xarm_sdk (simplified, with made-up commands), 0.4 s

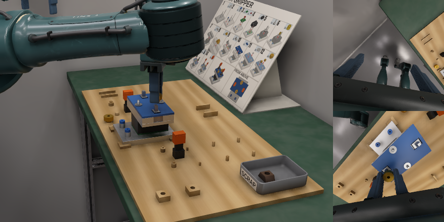R 400 -317 126, 0 0 -100, 91 41 1, 23. L 489 169 255, 0 0 -100, 0 -100 0, 110. Base. Camera -336 -853 484, 75 52 -40, 57 -82 1
right.set_servo_cartesian([399.6, -316.5, 126.1, 179.6, -0.1, 114.3])
right.set_gripper_position(181)
left.set_servo_cartesian([489.4, 169.1, 254.8, -180.0, 0.0, 0.1])
left.set_gripper_position(850)
base.move(0.0, 0.0, 0.0)

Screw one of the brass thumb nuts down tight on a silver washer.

right.set_servo_cartesian([429.8, -304.3, 130.1, 180.0, 0.3, 162.5])
right.set_gripper_position(135)
left.set_servo_cartesian([489.5, 169.2, 254.7, -180.0, 0.0, 0.1])
